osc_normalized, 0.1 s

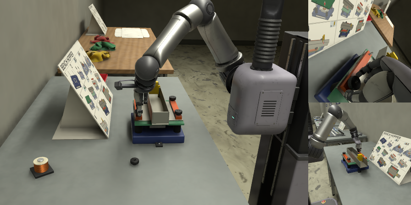R 433 -45 111, 0 0 -100, 5 -100 0, 19, tips 12 17 104, 13 61 105, 5 36 62, -8 34 55. Base. Camera 480 878 522, -10 -92 -38, -100 9 4

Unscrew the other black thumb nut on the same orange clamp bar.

[0.003, -0.003, -0.005, 0.000, 0.001, 0.011, 0.60, -0.001, 0.026, 0.000, -0.005, -0.023, -0.003, 0.000, 0.000, 0.000, 0.000, 0.000, 0.000, 0.000, 0.000, 0.000]
